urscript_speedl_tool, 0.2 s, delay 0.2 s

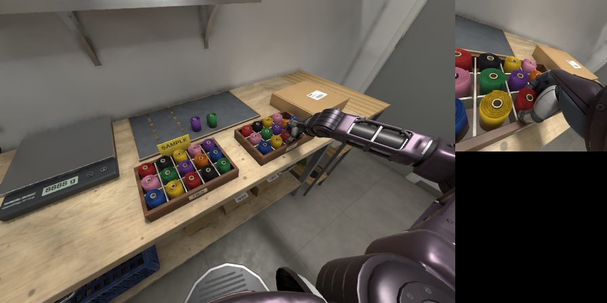R 237 401 460, -25 95 17, 21 -12 97, 43, tips 13 10 105, 21 66 105, 5 66 106, -9 36 47, -18 35 42. Base. Camera 460, 0 73 68, 100 0 0

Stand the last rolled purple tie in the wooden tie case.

speedl(in_tool([0.107, 0.016, -0.094, 0.01, -0.05, -0.06]), a=5)
rq_move(82)
set_thumb([0.000, 0.000, 0.000])
set_index([-0.005, 0.002, 0.000])
set_middle([0.000, 0.006, 0.000])
set_ring([0.001, -0.005, 0.016])
set_little([0.002, -0.006, 0.014])
set_base([0.000, 0.000, 0.00])
